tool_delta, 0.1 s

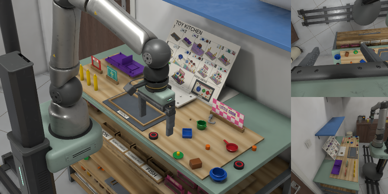R 28 733 986, 0 100 0, -63 0 77, 110. Base. Camera 1094, 0 55 84, 100 0 0

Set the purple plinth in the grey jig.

R457526520500500500500 B500500500
